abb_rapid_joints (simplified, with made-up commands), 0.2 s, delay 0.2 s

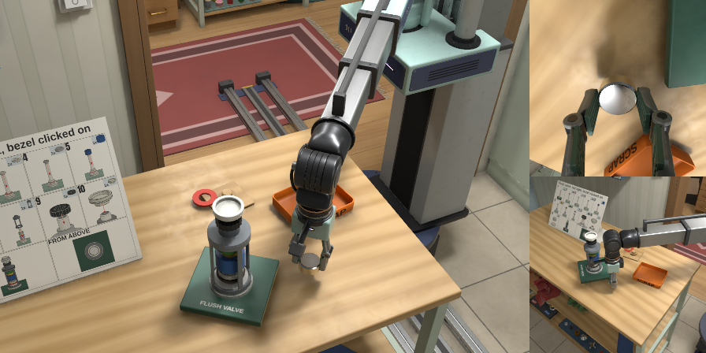R joints -47 88 167 165 0 -88 0, 593 575 55, 0 -1 -100, 72 -69 0, 42. Torso joints 625. Camera 1029 1316 1021, -31 -68 -66, -91 41 1
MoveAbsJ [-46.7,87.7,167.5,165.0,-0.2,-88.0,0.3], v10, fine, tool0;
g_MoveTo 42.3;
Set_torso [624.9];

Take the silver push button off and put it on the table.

MoveAbsJ [-46.8,85.5,167.4,164.9,-0.1,-85.2,0.1], v50, fine, tool0;
g_MoveTo 34.0;
